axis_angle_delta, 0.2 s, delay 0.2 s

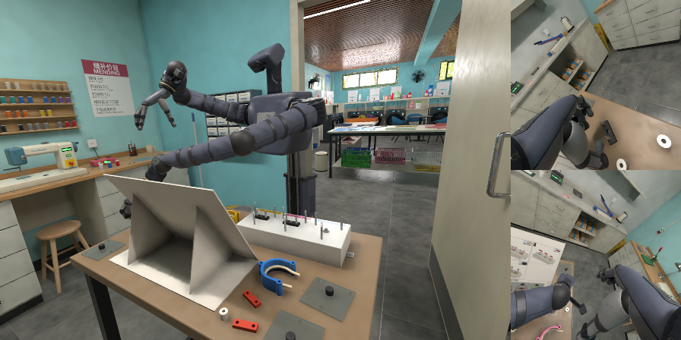R 570 -100 386, 0 0 -100, 99 -17 0, 96, tips 15 -12 123, 21 106 124, 4 106 125, -13 107 122, -28 104 102. L 688 -90 55, 0 0 -100, -97 23 0, 30, tips 16 -16 107, 16 -78 108, 6 -44 74, -10 -40 66, -21 -39 60. Base. Camera 855 818 415, -61 -76 -25, -77 64 -7

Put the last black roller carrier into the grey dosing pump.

right position: 0.0 0.0 0.0
left position: 0.2 -0.1 -1.4; rotation: 0.20 -0.95 -0.25 0.2; gripper: 3.0; thumb: 0.0 0.0 0.1; index: 0.0 0.0 0.0; middle: 0.0 0.0 0.0; ring: 0.0 0.0 -0.1; little: 0.0 0.0 0.0
base: 0.0 0.0 0.0
